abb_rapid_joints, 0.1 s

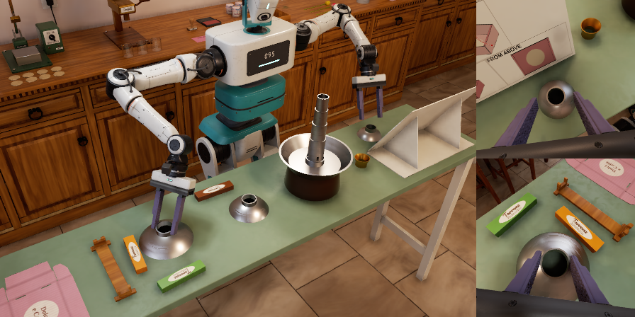R joints 20 96 -39 107 -123 65 87, 404 -618 53, 26 -45 -86, -87 -50 0, 56. L joints 75 104 -86 132 -97 51 4, 376 376 83, 43 -20 -88, -42 -91 0, 70. Torso joints 378. Base. Camera 1307 -1021 1017, -64 49 -59, 60 80 0
T_ROB_R: MoveAbsJ [20.1,95.8,-39.0,106.7,-123.2,65.0,86.9], vmax, fine, tool0;
T_ROB_R: g_MoveTo 55.7;
T_ROB_L: MoveAbsJ [74.9,104.2,-86.4,131.6,-96.7,51.2,4.1], vmax, fine, tool0;
T_ROB_L: g_MoveTo 69.9;
Set_torso [378.2];
Set_base [0.0,0.0,0.0];

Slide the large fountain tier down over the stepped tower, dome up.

T_ROB_R: MoveAbsJ [20.7,96.9,-38.3,107.3,-121.7,65.9,86.2], vmax, fine, tool0;
T_ROB_R: g_MoveTo 45.7;
T_ROB_L: MoveAbsJ [74.8,104.3,-86.4,131.6,-96.6,51.1,4.0], vmax, fine, tool0;
Set_base [-0.2,0.1,0.0];
